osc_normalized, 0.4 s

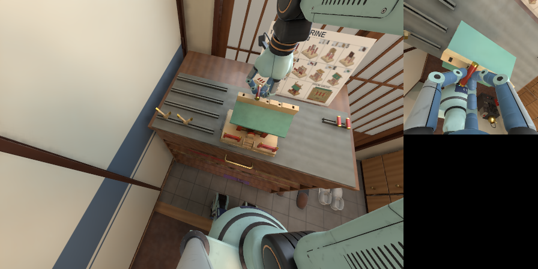R 406 140 261, 0 -4 -100, -1 -100 4, 6, tips 0 -16 146, 6 6 143, -5 6 143. Base. Camera 30 228 641, 40 12 -91, 30 -95 0

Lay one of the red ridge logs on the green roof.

[0.000, 0.000, -0.055, 0.002, -0.005, -0.021, 1.00, 0.000, 0.000, 0.000, 0.000, 0.000, 0.000, 0.000, 0.000, 0.000, 0.000, 0.000, 0.000]
